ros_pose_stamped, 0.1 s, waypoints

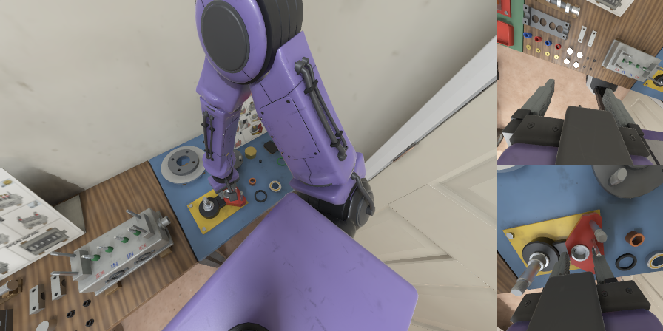R 354 -191 64, 0 0 -100, -17 -99 0, 45. L 421 429 379, 0 0 -100, 0 -100 0, 94. Base. Head -46 56. Camera 100 -51 659, 39 -40 -83, -72 -70 0
right_pose: {position: {x: 0.3540, y: -0.1910, z: 0.0636}, orientation: {x: 0.996, y: -0.086, z: 0.002, w: 0.000}}
right_gripper: {position: 0.0449}
left_pose: {position: {x: 0.4211, y: 0.4292, z: 0.3786}, orientation: {x: -1.000, y: 0.000, z: 0.000, w: 0.000}}
left_gripper: {position: 0.0940}
base: {forward: 0.0000, left: 0.0000, turn_left: 0.000}
head: {pan: -0.800, tilt: 0.982}

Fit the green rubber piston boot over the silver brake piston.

right_pose: {position: {x: 0.3505, y: -0.2115, z: 0.1301}, orientation: {x: 0.997, y: -0.082, z: 0.002, w: 0.000}}
left_pose: {position: {x: 0.4206, y: 0.4295, z: 0.3786}, orientation: {x: -1.000, y: 0.000, z: 0.000, w: 0.000}}
head: {pan: -0.798, tilt: 0.981}
